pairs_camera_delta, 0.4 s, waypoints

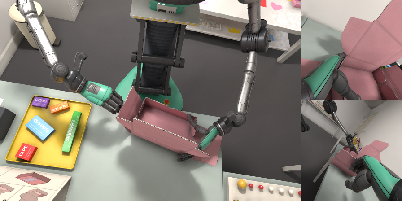R -143 12 724, 29 52 80, 90 13 -41, 35, tips 15 22 125, 21 72 125, 4 72 126, -12 72 122, -27 74 109. L 124 141 737, -92 -13 38, 25 -92 30, 96, tips 18 37 105, 24 -129 110, 4 -141 113, -16 -136 106, -35 -119 90. Base. Camera 1524, 10 -42 -90

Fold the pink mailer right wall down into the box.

R: position x=+35 y=-7 z=+8 rotation rx=+0.3 ry=+0.3 rz=+3.5 grip=-1 thumb thumb_x=+0 thumb_y=+0 thumb_z=+0 index index_x=+0 index_y=+0 index_z=+0 middle middle_x=+0 middle_y=+0 middle_z=+0 little little_x=+0 little_y=+0 little_z=+0 | L: position x=-1 y=+0 z=+6 rotation rx=-0.5 ry=-0.1 rz=+0.2 thumb thumb_x=-8 thumb_y=-1 thumb_z=+0 index index_x=+0 index_y=+1 index_z=+1 middle middle_x=+0 middle_y=+0 middle_z=+0 ring ring_x=+0 ring_y=+0 ring_z=+0 little little_x=-3 little_y=+0 little_z=+0
